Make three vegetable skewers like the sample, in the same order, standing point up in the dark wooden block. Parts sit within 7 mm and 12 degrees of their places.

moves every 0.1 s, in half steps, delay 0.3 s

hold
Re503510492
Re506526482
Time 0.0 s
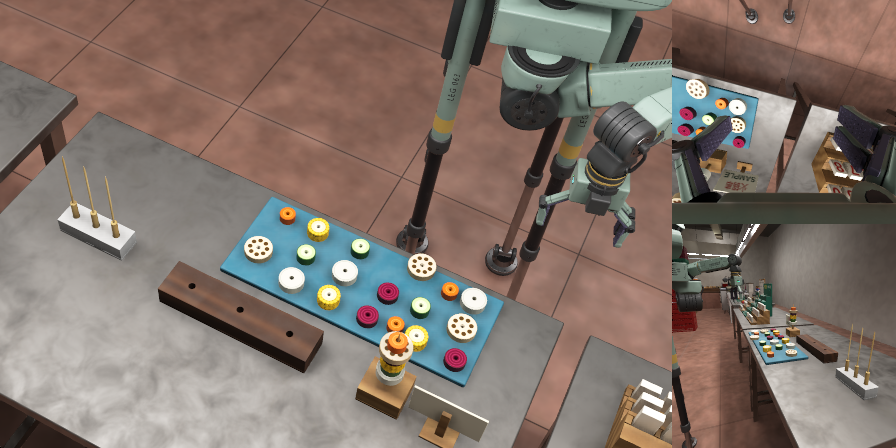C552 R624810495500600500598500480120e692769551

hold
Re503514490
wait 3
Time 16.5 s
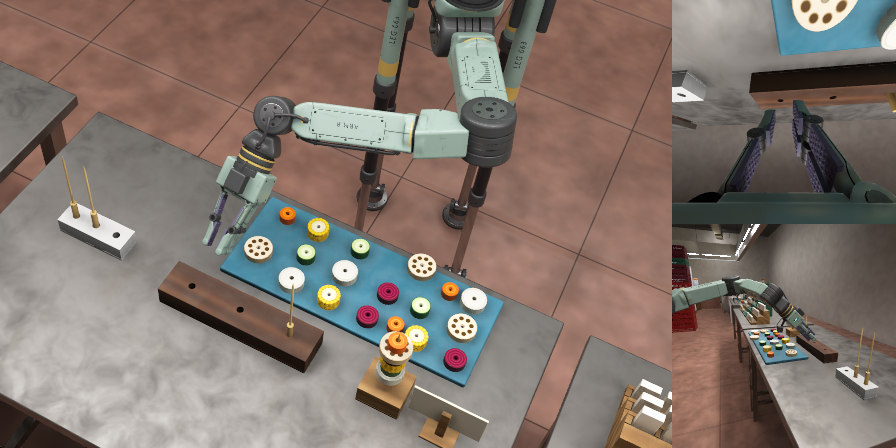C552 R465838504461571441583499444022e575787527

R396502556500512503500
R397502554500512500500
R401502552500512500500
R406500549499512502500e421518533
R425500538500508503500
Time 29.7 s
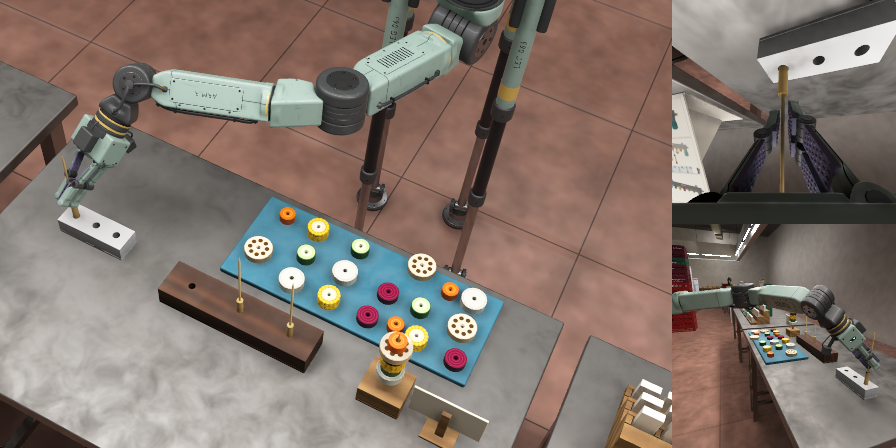C552 R400839523449570450570500429006e521796549

hold
hold
hold
R500480500
R500460500
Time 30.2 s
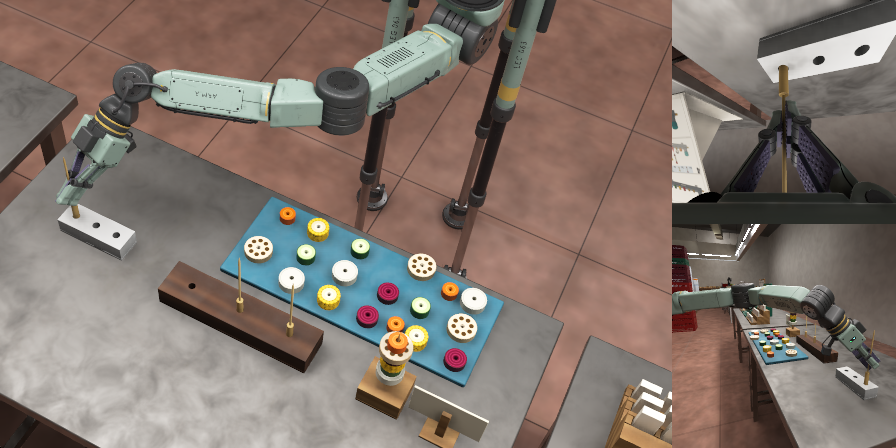C552 R400839523449570450570500429002e521796549

R500446500
R500450500
R500470500
R500488500
hold
hold
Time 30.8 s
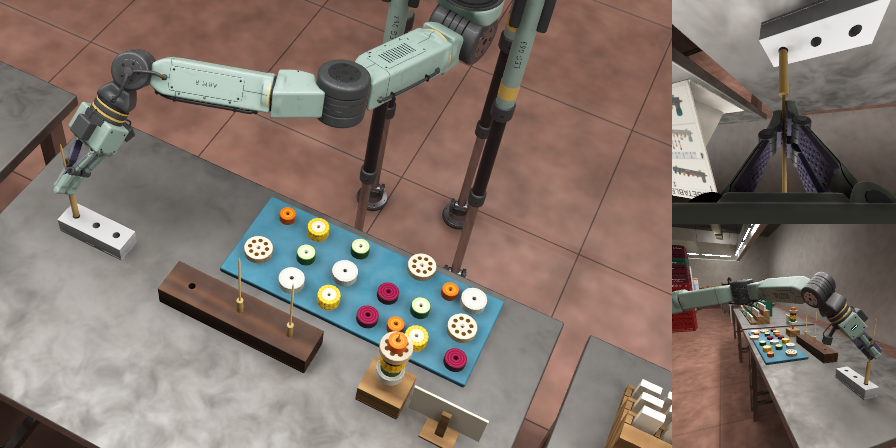C552 R400830523449570450570500429002e521792550

R511500493
R525498484
R551494466498496499500e545498462
R571492454501494498500
R583494445501494498500
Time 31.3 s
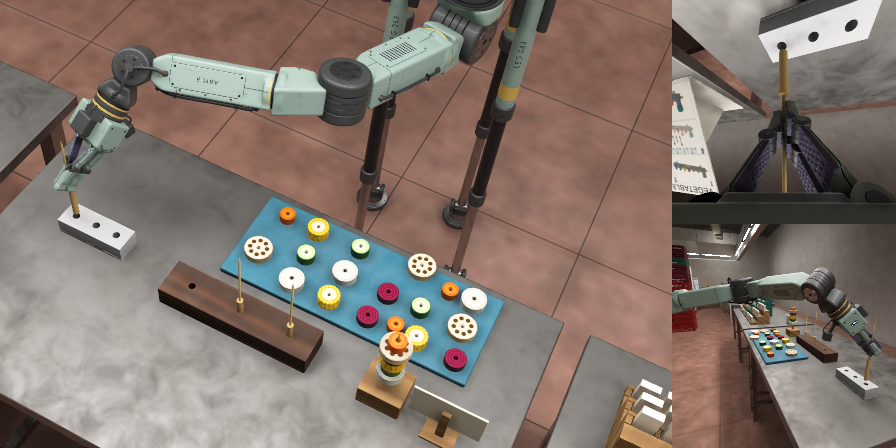C552 R402828522449570450570500429002e524790549

R587492443500494500500
R591492441498492499500
R590490443500492497500
R590490443501492498500
R588492442501492498500
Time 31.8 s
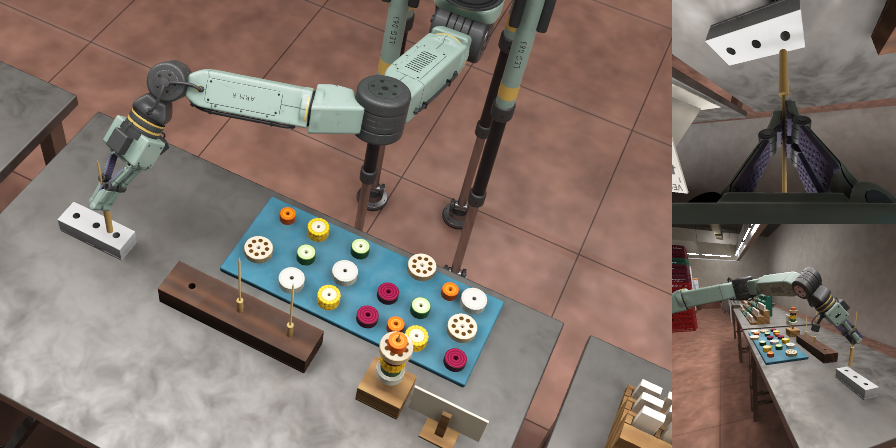C552 R420827510452570447574500432002e538789538

R589492440500494500500
R588494442500494500500e581500477
R587498446500494500500e576506480
R579504450500492497500
R557510463498494499500
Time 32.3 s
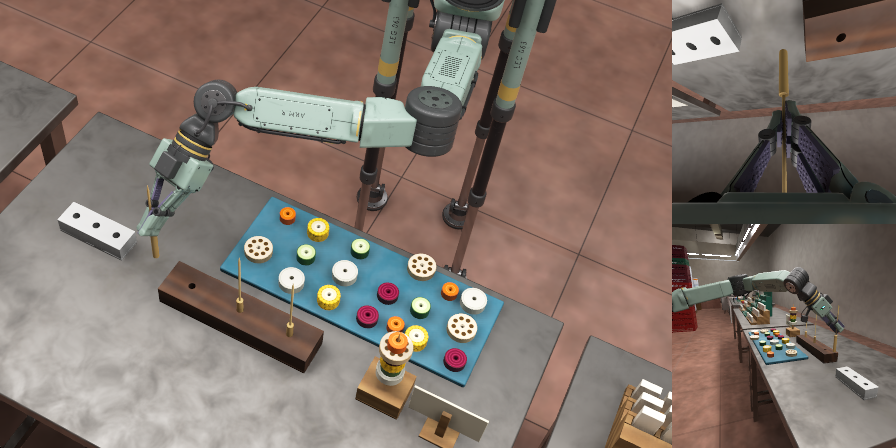C552 R446824494456570444578500437002e563786529

R533514477498494499500
R515512491
hold
hold
hold
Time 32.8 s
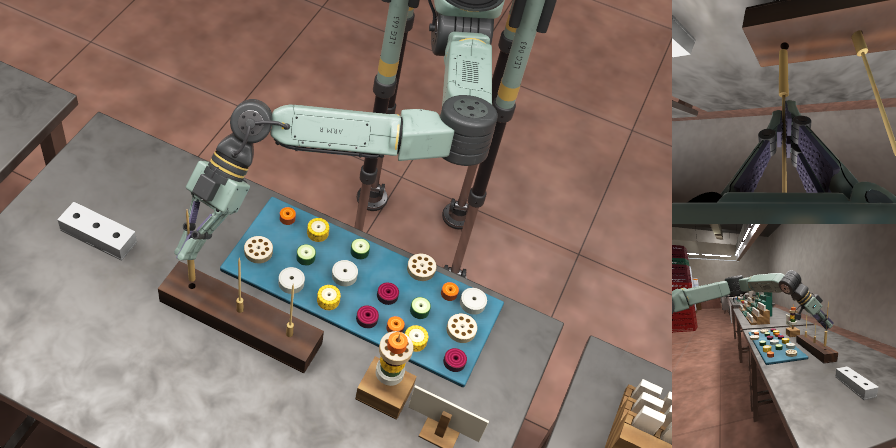C552 R458826486459570441581498441002e574787527

R495510496
R493520492
R495526494
R497520498
R500510500
hold
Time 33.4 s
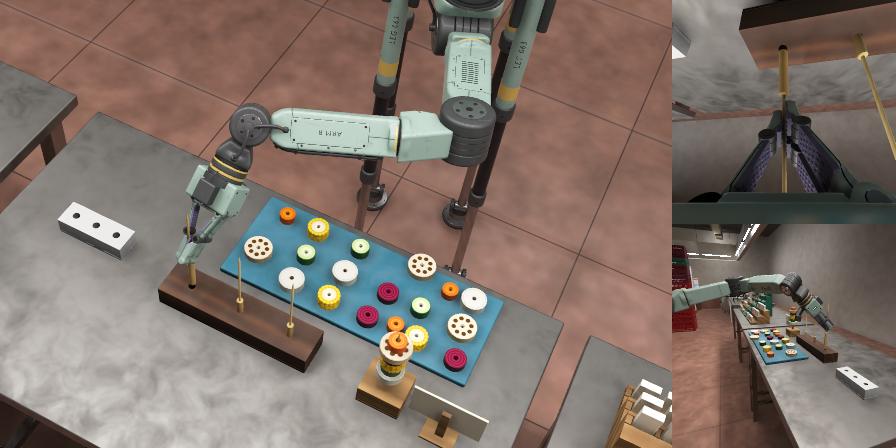C552 R458829485459570441581498441002e573788527

hold
hold
R500510500
R500522500
R500532500
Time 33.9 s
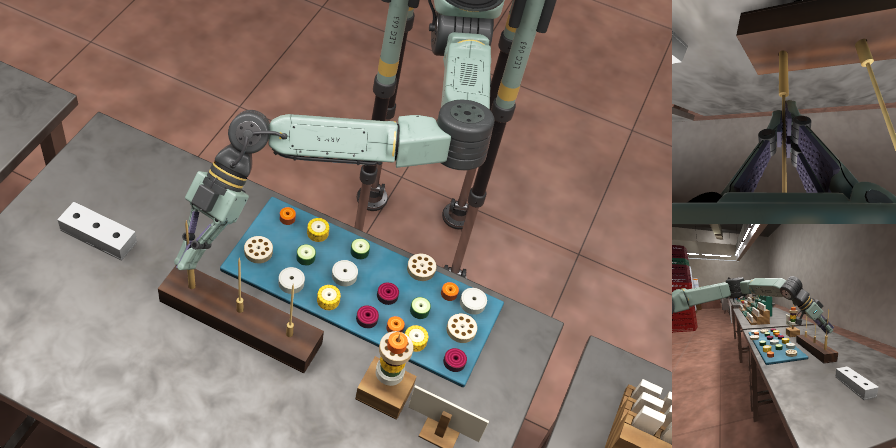C552 R458831485459570441581498441002e573789526

R500534500
R500528500
R500520500502500501516
R502512501
hold
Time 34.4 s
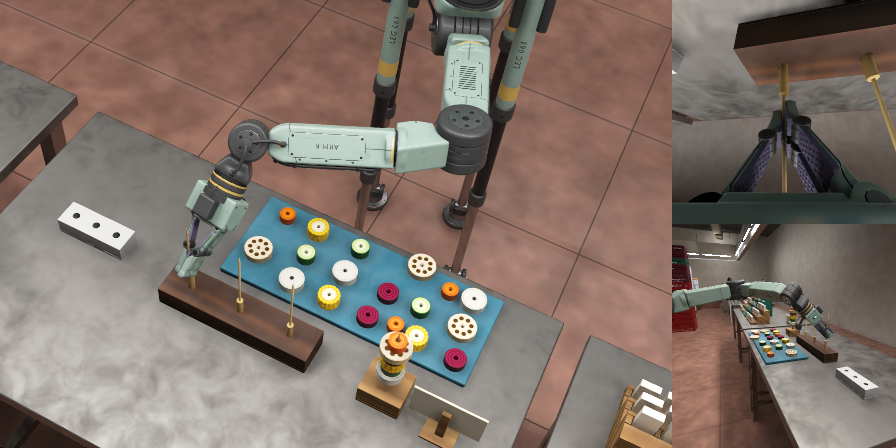C552 R458838485459570441581498441002e573792526

hold
hold
hold
hold
hold
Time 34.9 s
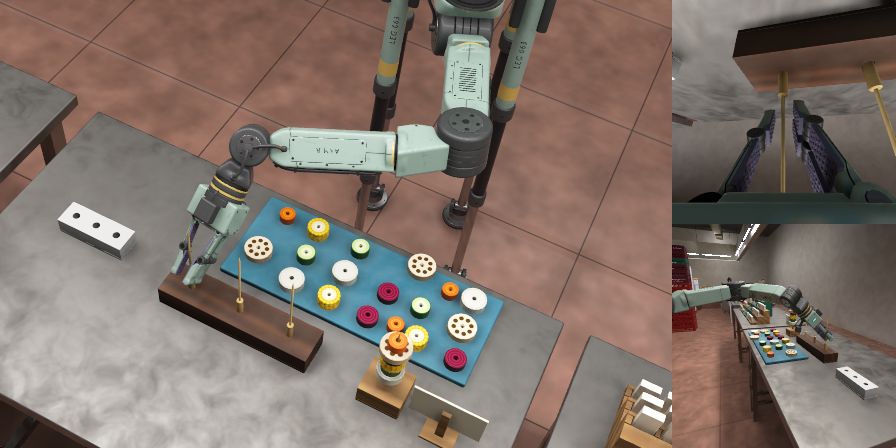C552 R458839485459570442581499441022e573793526

hold
hold
hold
hold
hold
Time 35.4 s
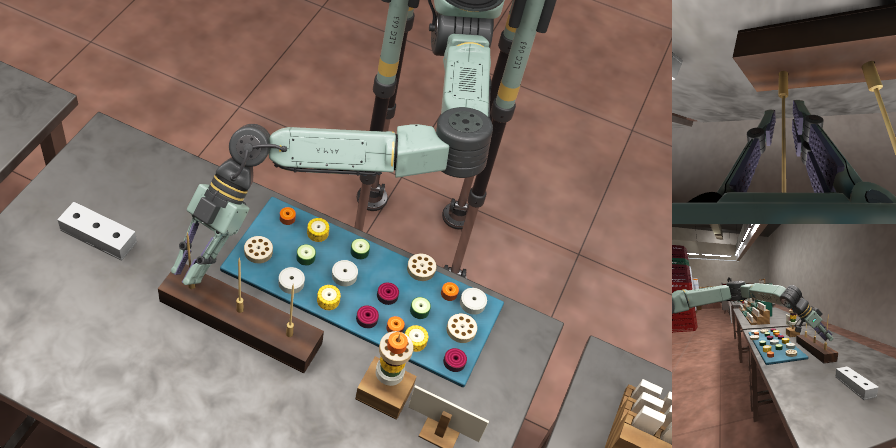C552 R458839485459570442581499441022e573793526

hold
hold
hold
R502500504
R507498511
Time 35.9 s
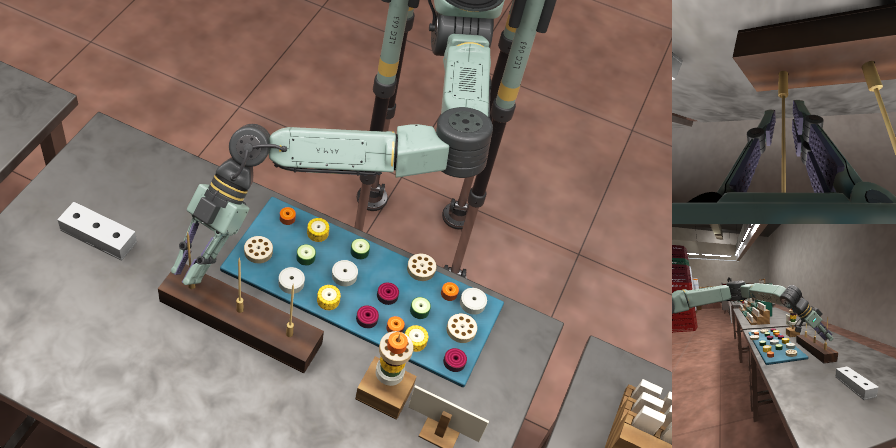C552 R458839485459570442581499441022e573793526

R514496521
R523498526501498498509
R544504529508496493500
R566512526515494491516
R587518519517494491500
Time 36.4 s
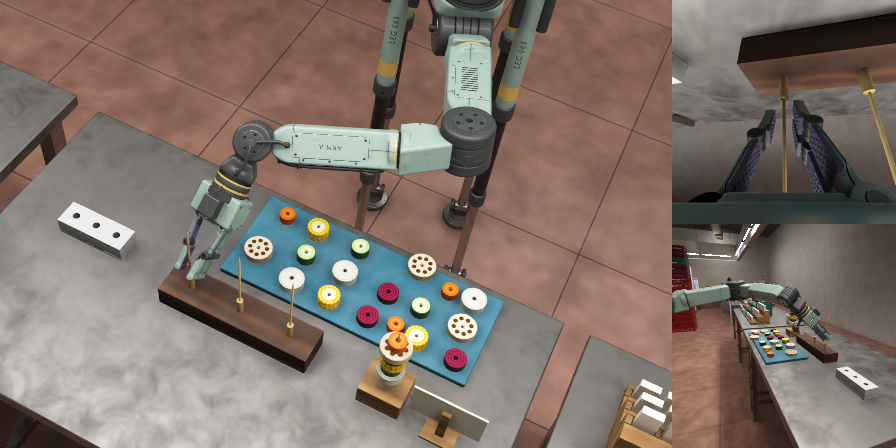C552 R460839489459570442581499442022e576792526

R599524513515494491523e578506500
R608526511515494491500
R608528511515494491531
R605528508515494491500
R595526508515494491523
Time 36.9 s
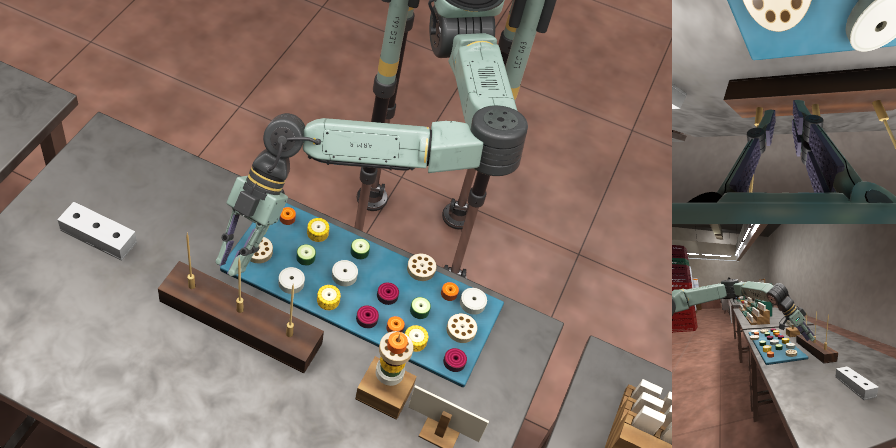C552 R482843494467579449584500446026e592791526

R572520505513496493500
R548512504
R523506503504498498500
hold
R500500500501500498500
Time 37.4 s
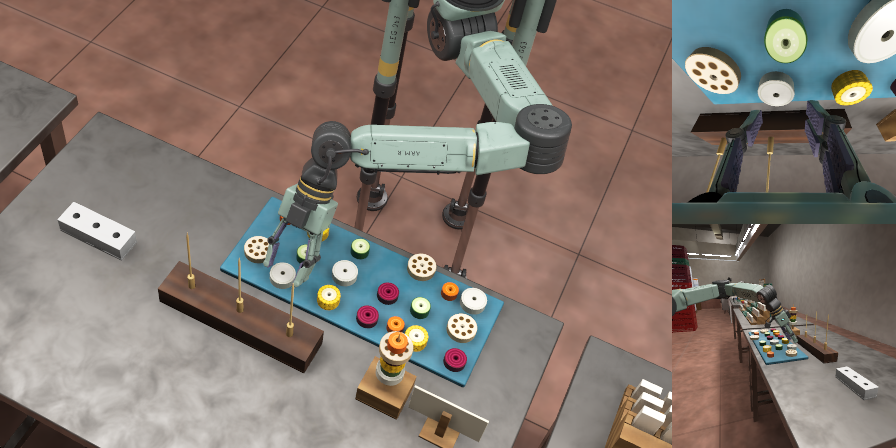C552 R502849495473586456586500449056e607791529

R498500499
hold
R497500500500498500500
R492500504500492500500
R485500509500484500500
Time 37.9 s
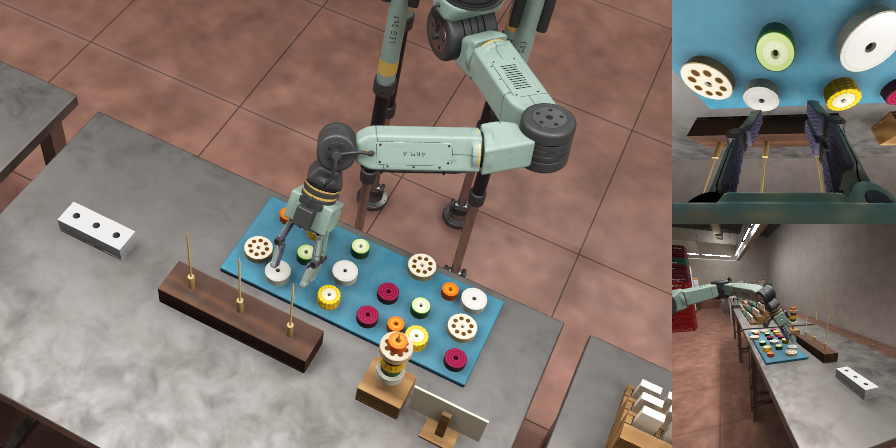C552 R504849496474587457586500449056e610791529

R479500514500476500500
R475500516500470500500
R476500514500472500500
R480500510500478500500
R488500506500486500500
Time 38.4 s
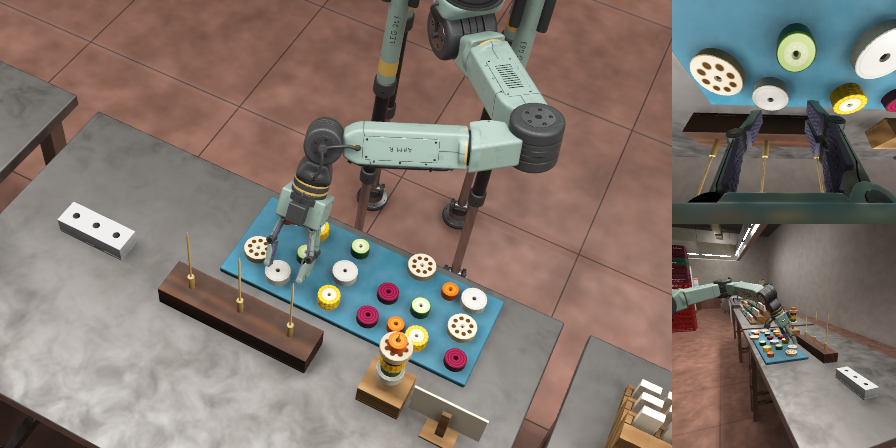C552 R500849498481587454593500463056e601790528

hold
hold
hold
R500512500
R500526500
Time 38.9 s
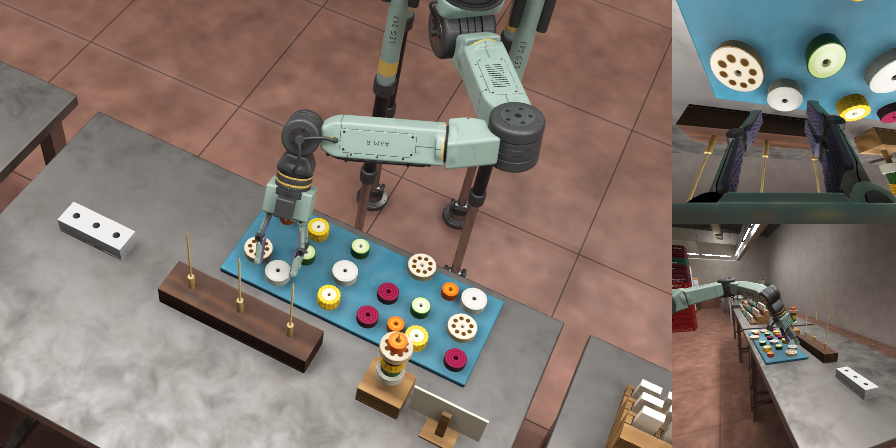C552 R497849500487587452596500474056e595789527

R502534501
R502532501e498524496
R500520500
hold
hold
R500500500500500500486
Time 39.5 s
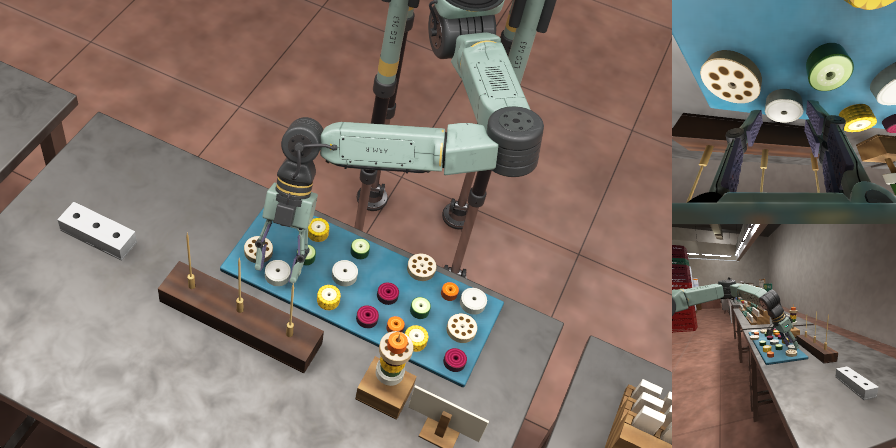C552 R497855500487587452596500474056e595793526

hold
hold
hold
hold
hold
